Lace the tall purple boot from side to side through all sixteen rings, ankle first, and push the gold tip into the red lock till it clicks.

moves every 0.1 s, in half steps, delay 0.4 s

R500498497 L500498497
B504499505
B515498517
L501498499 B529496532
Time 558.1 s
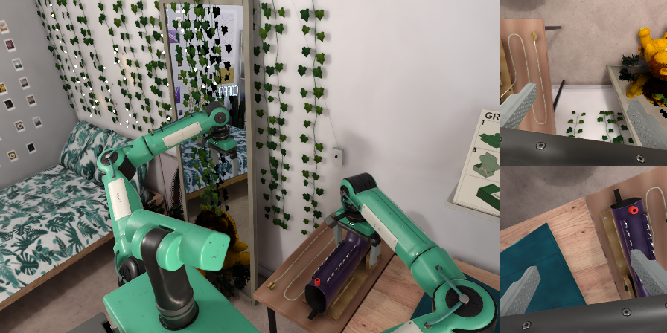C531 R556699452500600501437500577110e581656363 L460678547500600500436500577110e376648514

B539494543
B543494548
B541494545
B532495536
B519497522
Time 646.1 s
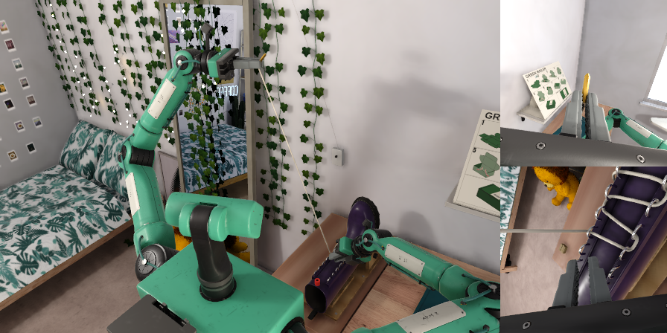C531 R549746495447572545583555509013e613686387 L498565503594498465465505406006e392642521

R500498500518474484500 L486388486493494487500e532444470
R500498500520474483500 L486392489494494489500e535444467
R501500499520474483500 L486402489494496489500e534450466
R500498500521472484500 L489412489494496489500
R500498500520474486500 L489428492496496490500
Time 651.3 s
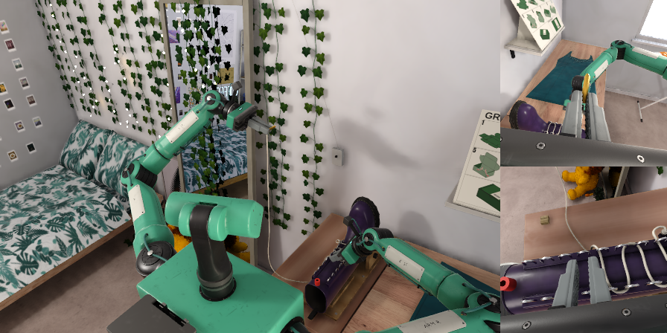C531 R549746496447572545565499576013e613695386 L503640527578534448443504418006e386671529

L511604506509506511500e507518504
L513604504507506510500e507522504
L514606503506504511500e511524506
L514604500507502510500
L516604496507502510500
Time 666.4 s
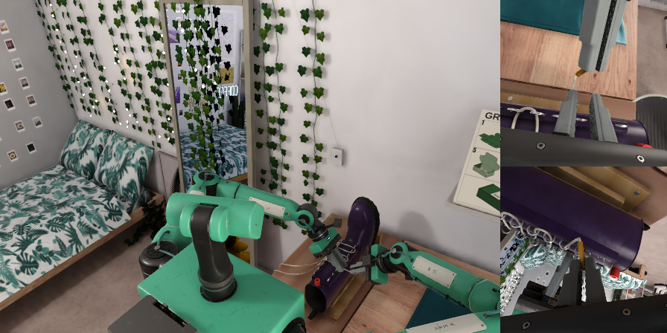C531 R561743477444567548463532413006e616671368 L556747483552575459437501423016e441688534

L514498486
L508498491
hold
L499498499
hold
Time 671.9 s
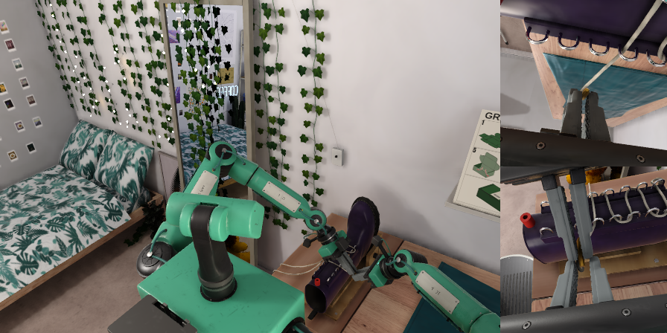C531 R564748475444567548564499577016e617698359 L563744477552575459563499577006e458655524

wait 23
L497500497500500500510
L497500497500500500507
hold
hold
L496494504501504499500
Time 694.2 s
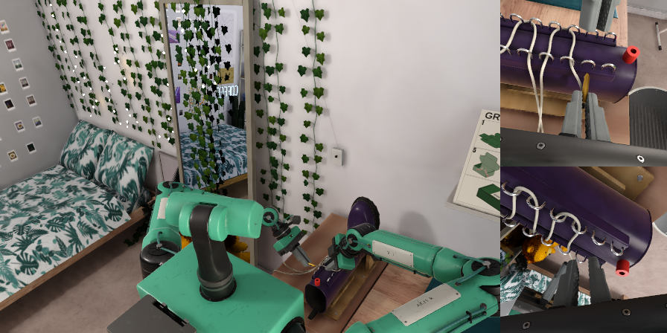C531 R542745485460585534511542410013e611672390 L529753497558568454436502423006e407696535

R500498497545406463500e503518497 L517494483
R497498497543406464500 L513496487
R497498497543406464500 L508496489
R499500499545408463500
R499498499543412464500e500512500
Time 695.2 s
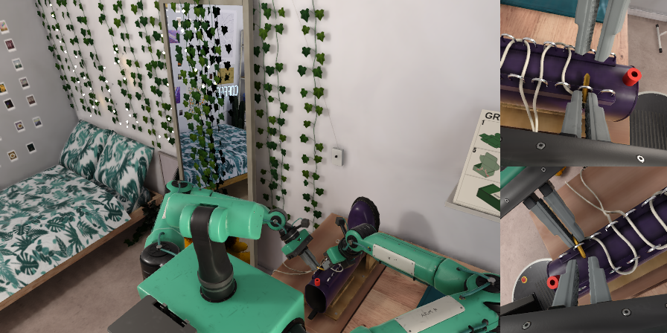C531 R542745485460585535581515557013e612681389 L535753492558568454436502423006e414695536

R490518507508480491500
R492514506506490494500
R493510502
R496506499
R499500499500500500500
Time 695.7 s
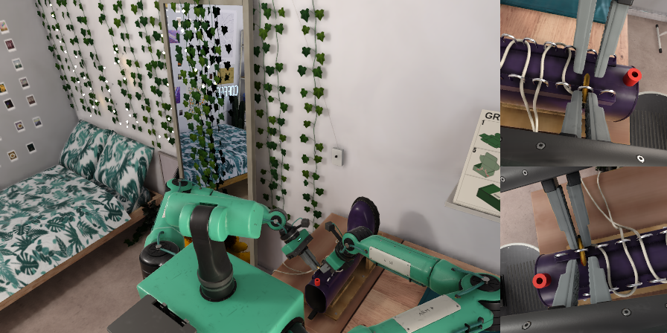C531 R540750487460585534566501576013e611685392 L535753492558568454436502423006e414694536

hold
hold
R499496499
R499494499500500500487
hold
R499496499
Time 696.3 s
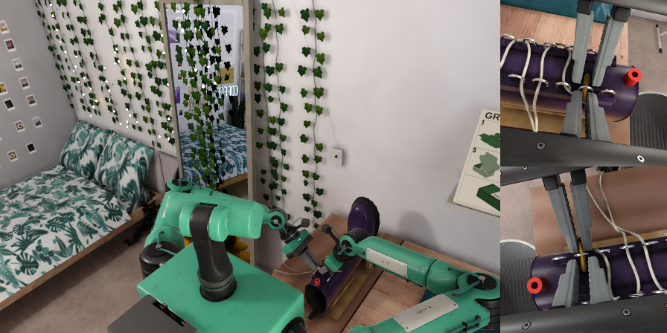C531 R539752488460585534564499576013e611686393 L535753492558568454436502423006e414694536

hold
L500500497500500500510
L500500497500500500507
hold
hold
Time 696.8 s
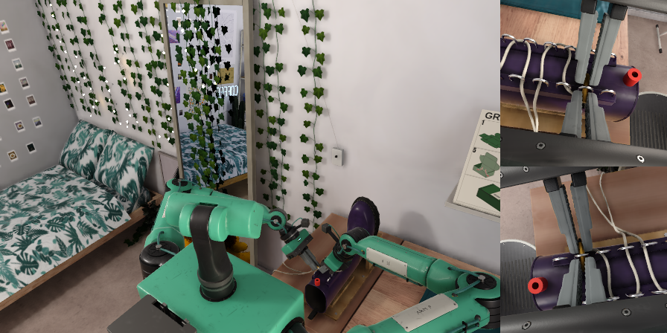C531 R539751488460585534564499576006e610685393 L535753492558568454436502423006e414694536

L499496496501500501500
R504496493 L497484497503500503500
R511494489 L497472497504500504500
R515494484 L506468491506500506500
R515496484501500501500 L515470484506500508500
R517492486506500506500 L520480480507500510500
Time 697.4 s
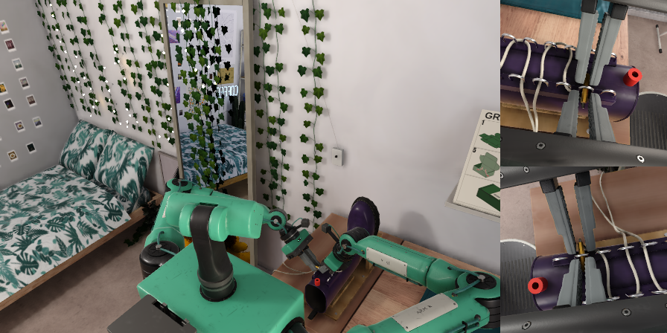C531 R539751488460585534564499577006e611685393 L535752492557568454436502423013e415693536

R513488487510500513500 L520490483507498510500
R508486489511500514500 L517504483507500507500
R506488491510500513500 L513512487504500504500
R503492497507500507500 L506508494
L500502497
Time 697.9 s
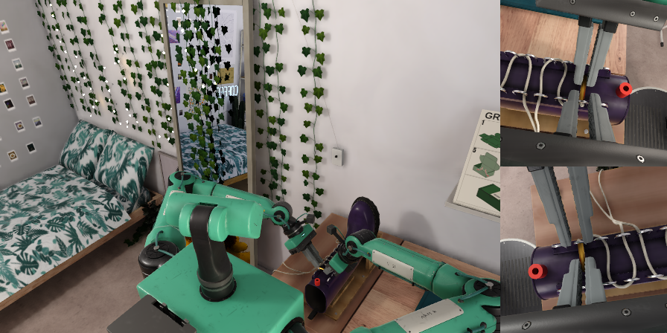C531 R543750485458583537565499576006e613687385 L538746489553574458436502423013e422685536

R497498500
hold
L499500499500500500487
hold
L499498499
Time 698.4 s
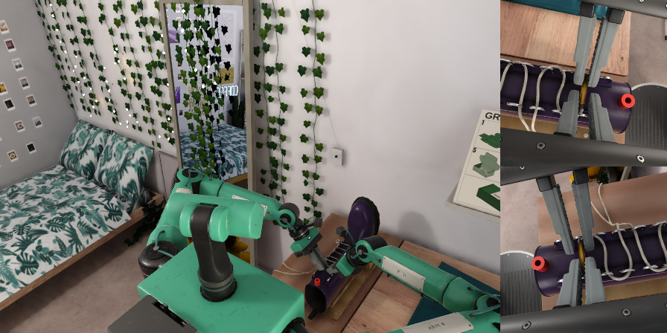C531 R544748484452577542565499576006e614690381 L540748487550577460437501423013e426685536

hold
hold
hold
R499498499500500500510
R499498499500500500507
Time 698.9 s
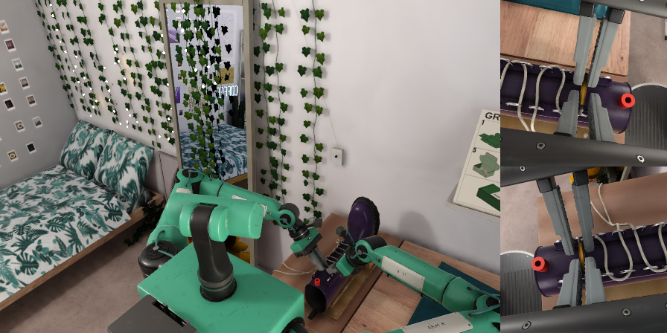C531 R544748484452577542565499576006e614690381 L540748487550577460437501423013e426685536

hold
hold
R499498499501500501500 L500498497503500503500
R501492496507500510500 L500500497510500510500
R504486490516500518500 L500502497517500520500
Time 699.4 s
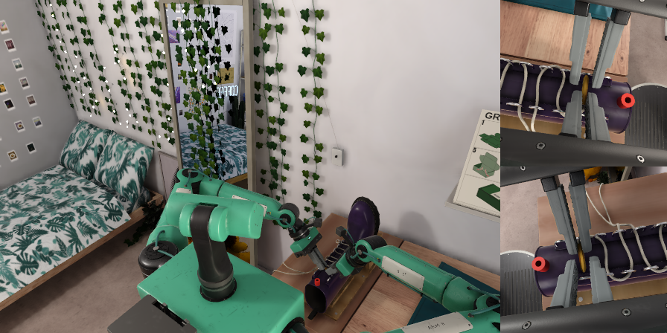C531 R544748484452577541564499577013e614690381 L540748487550577460437501423006e426685536

R510492484520500522500 L501504496522500527500
R518502481520500525500 L500506497522500527500
R520510480516500521500 L500504497516500518500
R517516483511500511500 L500502497509500508500
R510518490503500503500 L501502496501500499500
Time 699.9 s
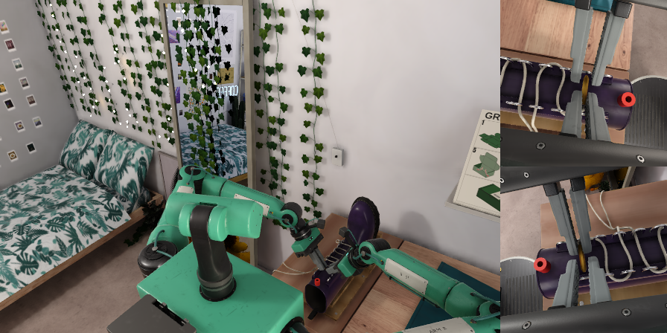C531 R545746483445569547564499577013e616696373 L540748487542584467436501423006e434678535

R504518496497500497500 L506502494494500492500
R499514499494500492500 L510504490491500489500
R494510500491500489500 L514504486491500489500
R493506502491500489500e500474531 L514504486491500492500
R496504501491500489500 L511502489493500493500
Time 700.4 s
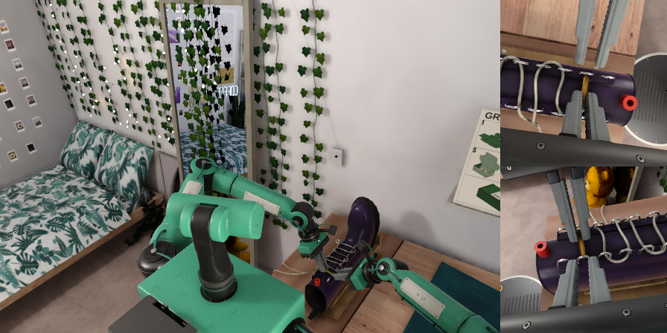C531 R549750479438558553564499576013e615705364 L541750486534591475436502423006e439675534

hold
R497498500497500497500 L500498497
hold
R499498499
hold
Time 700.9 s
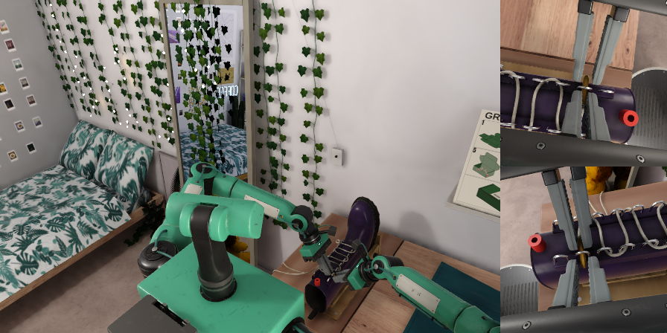C531 R549753479443567549564499577013e616699369 L545751483541586468436501423006e439680534

hold
hold
L496500499
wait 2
L499498499
hold
R499498499500500500487
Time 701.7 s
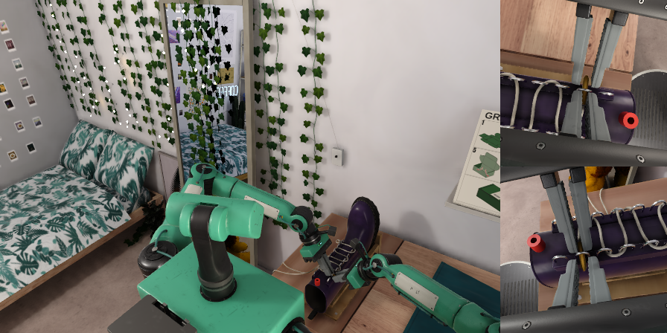C531 R549753479444567548564499577013e616699369 L545751483541586468436501423006e439680534

hold
hold
L499498499499500499500
L499498499499500499510
L499498499500500500507
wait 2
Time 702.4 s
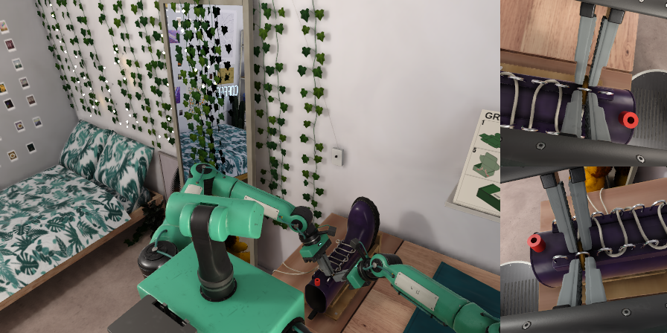C531 R549753479444567548564499577006e616699369 L545751483541586468436502423006e439680534

R501498496 L497496500
R508500489 L497494500
R520500480 L497488500
R529500473 L497484497
R529496467499502501500 L497482497
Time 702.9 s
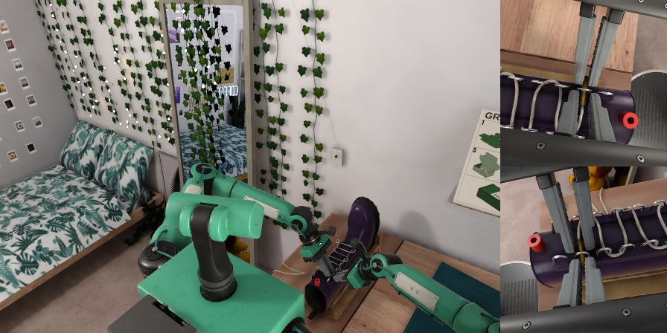C531 R549753479444567548564499577006e616699369 L545751484541585468437501423013e439680534

R526490464496506504500 L497482500
R514478466492512509500 L497482500e501490499
R495468473487516513500 L497484497499500499500e501490499
R483460478483518514500 L497486494500500497503
R476458482482520516500 L498486493499500496500
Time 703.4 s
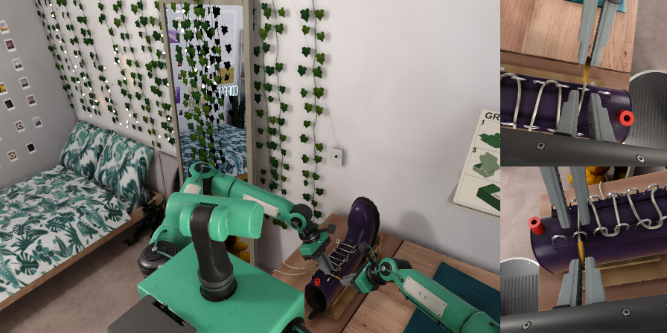C531 R555753473444567548565500576006e617699359 L544748484541585468436501423013e438678534

R479466488473530524500 L500488489496500496500
R489484494457552539500e503476500 L501494484494500494500
R497494497444566549500e502472507 L503498483494500494500
R500498500438572552500 L503500483497500494500
R500498500437572553500 L501502484497500494500
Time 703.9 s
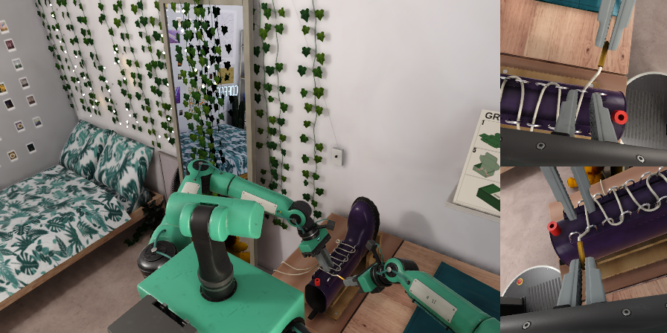C531 R553744467443566549576520562006e617693354 L544744483543584467437502423016e437676534

R499498499437572553500 L503502483494500494500
R497498500436572552500 L503504483494500494500
R497498500436574552500 L503504483497500494500
R497498500437574553500e500462511 L501502484497500494500
R497498497437574553500 L500502483494500494500
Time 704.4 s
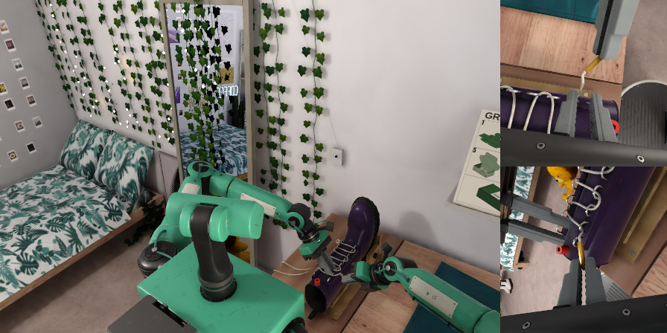C531 R553743466442566549565573479006e618686355 L546744478547580463437501423016e437679535

R499498499437572553500 L501504482494500494500
R499500499437572553500 L503506483496500493500
R499498499438572552500 L507502484
R499498499436572552500 L514500483499500499500
R499498499450556540500 L518498481
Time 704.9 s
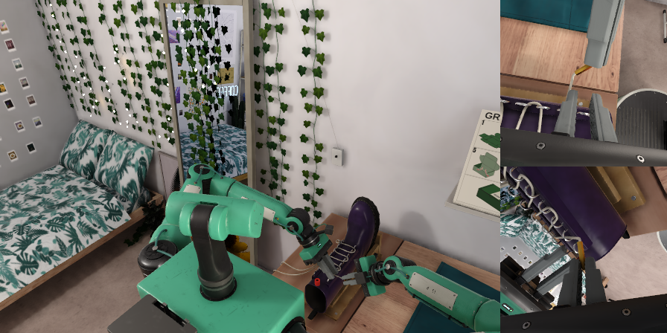C531 R553743466443566549499559420006e617677358 L546746474550576460437501423016e437682535

R499498499475528520500 L520498480
L517498483
L513498487
R497498500 L507498493
R497498500 L501498496
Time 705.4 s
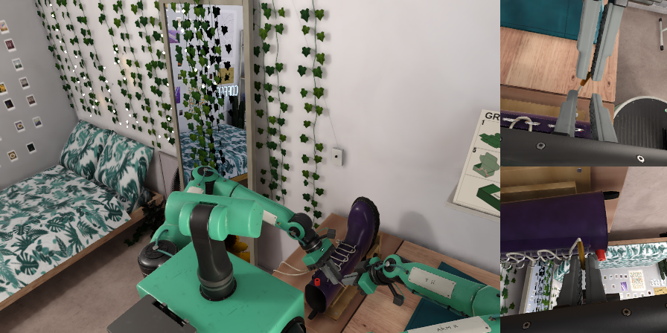C531 R553743466443566549436502423006e616668361 L550746470552574459437501423016e442683534

hold
hold
hold
hold
L499498499500500500484
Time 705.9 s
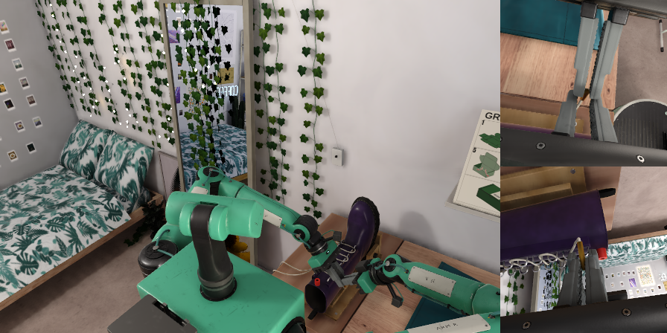C531 R553743466443566549436501423006e616668361 L553746467552574459437501423016e445683533

hold
hold
hold
R497498500500500500510
hold
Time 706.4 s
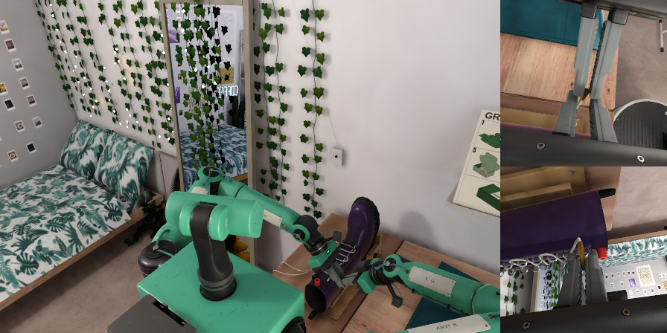C531 R553743466443566548436501423006e616668361 L553746467552575459437501423006e445683533

hold
hold
R503506494503498497500
R513518487507492493500
R520526480508488491500 L497498500497494503500
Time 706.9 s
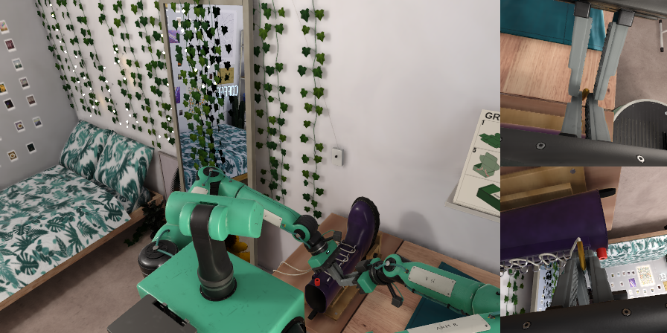C531 R553743466443566548436501423016e616668361 L553746467552575459437501423006e445683533

R522528480510488490500 L499498499489482509500
R515522484522474480500 L499498499475462520500
R506510491542450463500 L496500499458440534500e504488499
R500500497556432451500e503532489 L496500499447424543500
R497498500562428448500 L497498500444418546500
R497498500562428448500 L499496499444418546500
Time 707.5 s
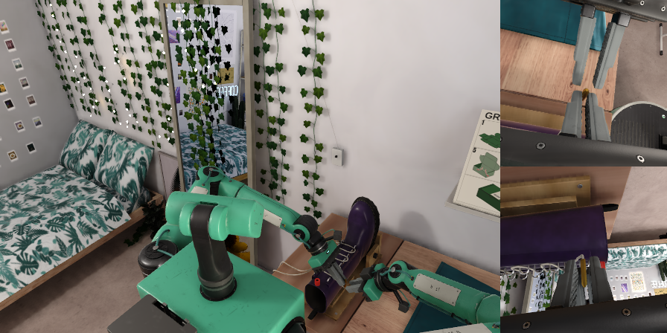C531 R558749463443567548444511418016e617675356 L553746467553574459444493417006e445683533

R499500499562426448500 L499500499444418546500
R497498500563426447500 L499498499444418546500
R497498500563428447500 L497498500444418546500e507480496
R497496500562426448500e500526494 L496498499444418546500
R497498497562426448500 L497498497444418546500
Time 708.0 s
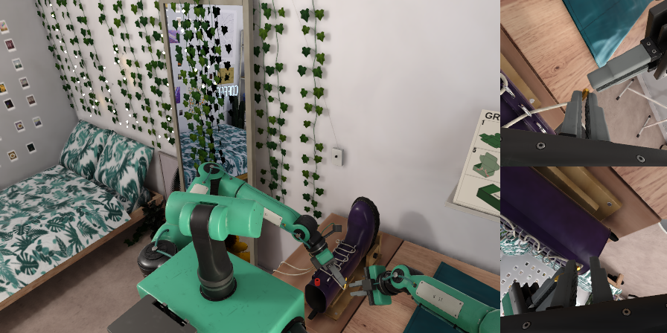C531 R558750462444567548515566426016e617684352 L553746467552574458521442421006e446678533

R497498500563426447500 L499498499444418546500
R497498500563426447500 L497500500444418546500
R497498500562426448500 L497498500444420546500
R497498500562426448500e499518499 L497498497444418546500
R496496501550442460500 L499496496454432539500
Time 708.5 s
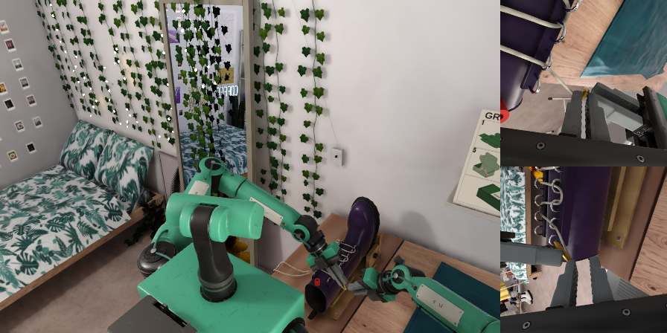C531 R558750462444567548577563502016e617692350 L553746467553574459581442498006e448671531

R490494504529466476500 L501490496471458524500
R487494507514484489500 L503488494485478513500
R485490510508490491500 L501488496490488507500
R487492507507492493500 L500492497494492503500
R489492506506494494500 L499496499499496501500
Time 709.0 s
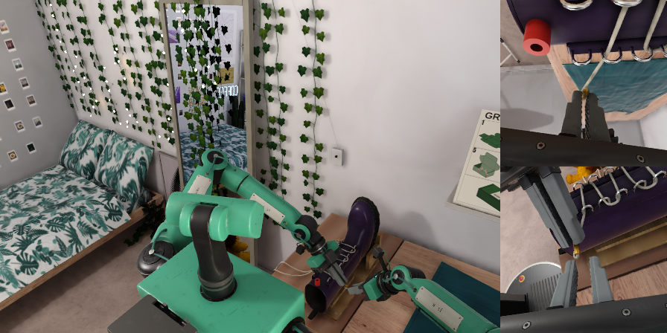C531 R558749463444567548570507571016e617696349 L553745467552574459568492573006e451663529

R492496503503496497500
R496496501
hold
hold
hold
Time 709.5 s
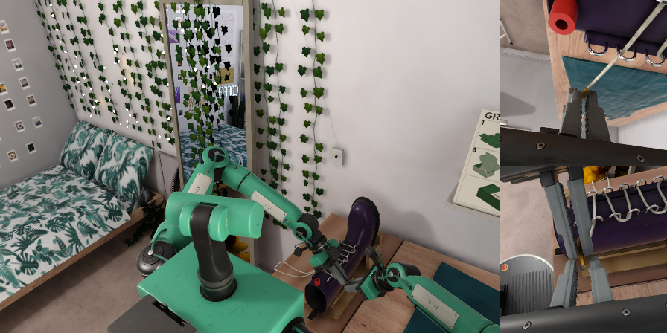C531 R555748465444567548565499576016e617696352 L554744467552574459563498577006e452661528

hold
hold
R497500500
hold
hold
R496498499
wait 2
R496496501
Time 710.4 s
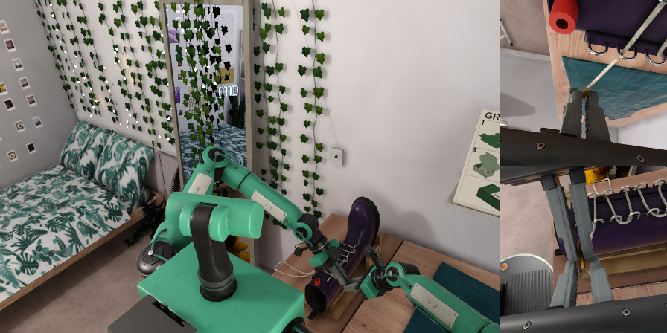C531 R555748465444567548565499576016e617696352 L554744467552575459564498577006e452661528

R496494501500500500484
hold
hold
R496498499
L499498499500500500510
L499498499500500500507
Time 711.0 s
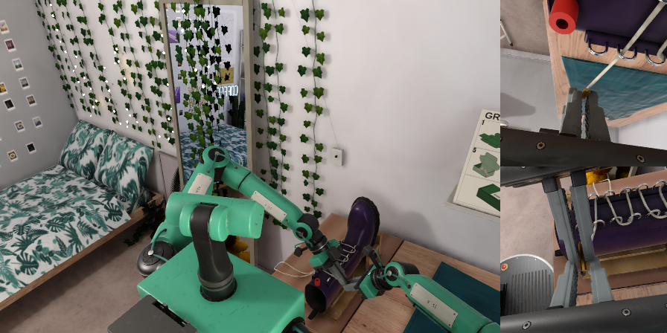C531 R555747465444567548565500576006e617696352 L554744467552575459563498577006e452661528

R497498500
hold
L496498499
L492492503504506496500
L485488510508512494500
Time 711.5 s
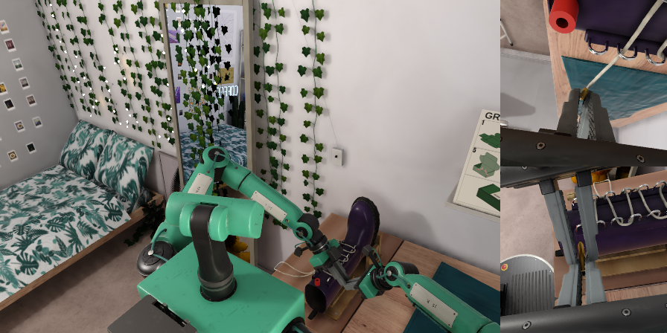C531 R554747465444567548565500576006e617696353 L554744467552575459564498577013e452661528

R496502501 L471490522516518496500
R493506504 L458494532520522497500
R490510507 L451500539523522500500
R487514510 L448506542521522501500
R487516510 L450508540523522503500
R487516510 L452508537524526501500
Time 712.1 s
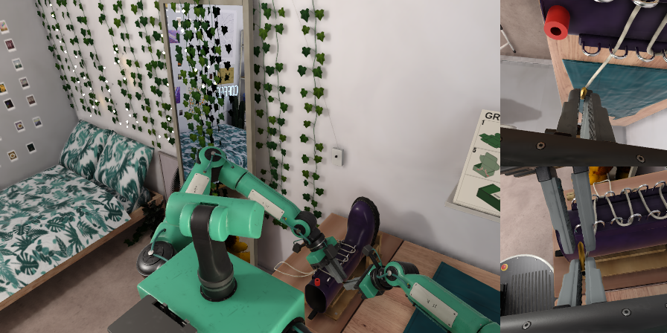C531 R554748465444567548565499576006e617696353 L550742470550577460571490570013e446661530

R489516509 L469504523532550487500
R487514510 L487500507539576471500
R486510511 L497500500543590464500e494526506
R483506512e499502524 L500498497545592463500
R482500513e500494525 L500498497545592463500
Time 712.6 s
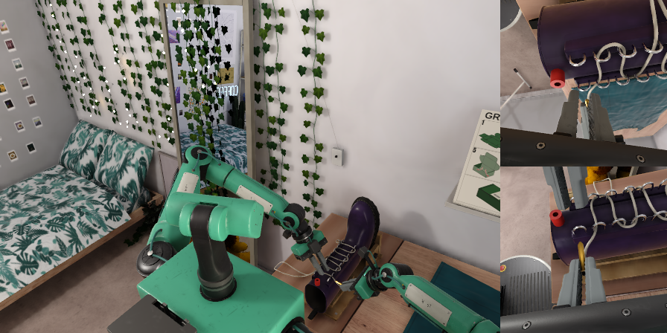C531 R552752468444567548564499576006e617699357 L537744481542585467585476547013e435662532

R480496514e499496527 L499498499543594464500
R480494514 L497498500543592464500
R482496513 L499498499545592463500
R485496510 L499500499545592463500
R489496506 L499500499543592464500
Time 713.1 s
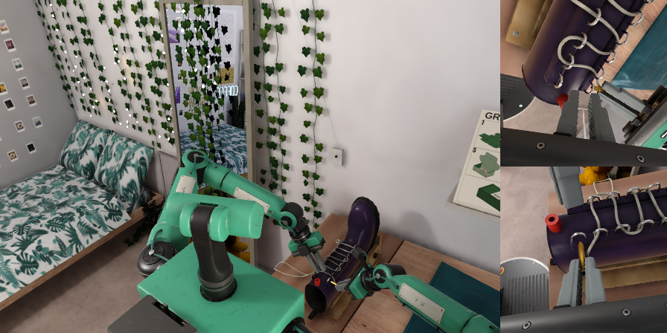C531 R548754472444567548565499576006e616699363 L537745481542585467574447458013e433668534

L499498499543592464500e497520503
L500498497542590466500
L501504496532566473500
L504514493520540483500
L506516491514528489500
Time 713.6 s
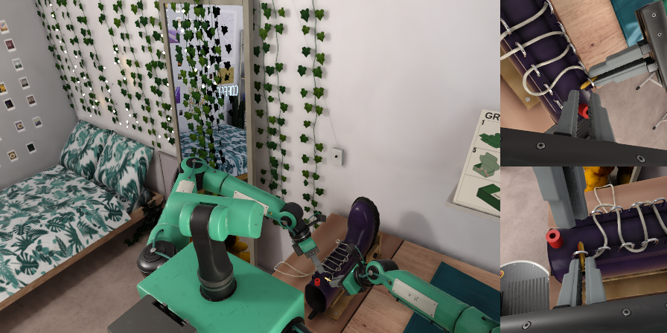C531 R544753474444567548565500576006e616698367 L537745481542585467495466406013e432675535

L507516493513526490500
L508518491511524491500
L508518491510520493500
L507514493e516502498
L503510494
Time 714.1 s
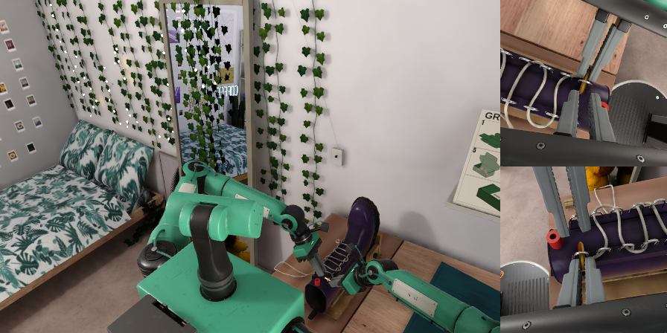C531 R544753474444567548565499576006e616698367 L539748480542585468444496417013e434679535

L501504496
L499502499500500500500
L499500499
hold
L497498497500500500487
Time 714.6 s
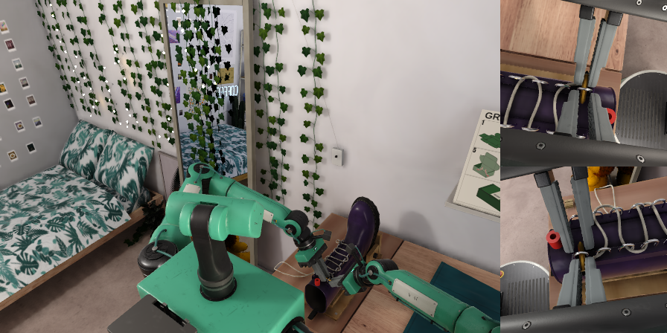C531 R544753474444567548565499576006e616698367 L540752478542585468437501423013e437680535

hold
L497498497
hold
R497500500501500499510
R497500500501500499507
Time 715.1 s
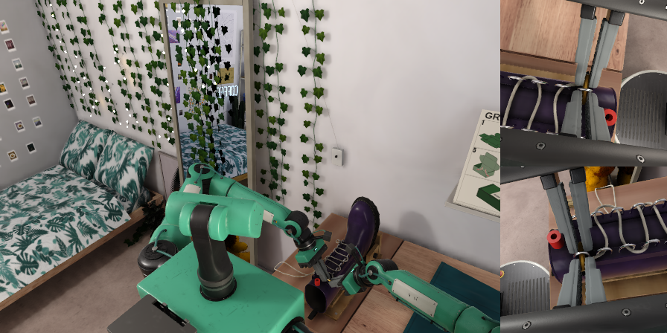C531 R544753474444567548564500577006e616698367 L541752478542585468437502423006e437680535

hold
hold
R497496500
R499484499497500497500 L493498504
R499472499494500494500 L486496509
R492466506494500494500 L483494512
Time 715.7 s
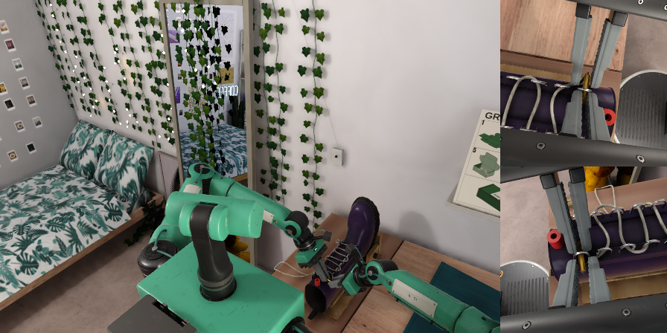C531 R544753474444567548564499577013e616698367 L540752478541585468437501423006e437680535

R483470512494500492500 L483494512500500497500
R479480516493500490500 L483490512496500493500
R479490516493500490500 L482486513491500489500
R480504514493500493500 L485486510489500486500
R485512510496500496500 L490486504490500487500
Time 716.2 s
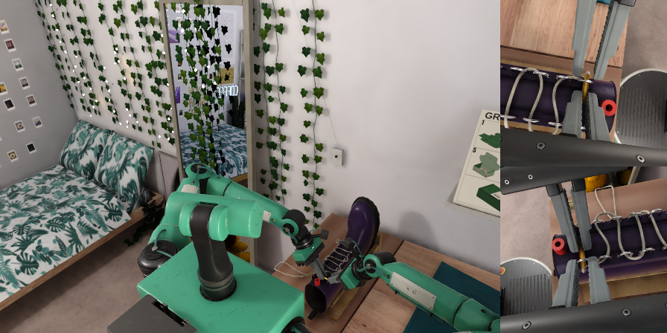C531 R543747476447572545564499577013e616693371 L538751480542585467437502423006e433680535

R492510503 L496490501493502493500
hold
L500500497500500500500
R499498499
hold
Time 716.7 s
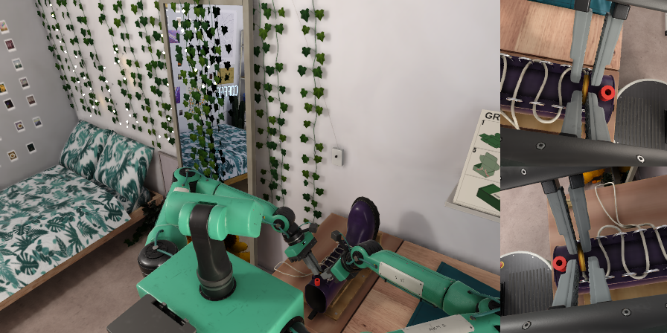C531 R539748479451577542564499577013e615691379 L535748483550577461436502423006e423684536

R499498499500500500487
hold
hold
hold
L497498497500500500510
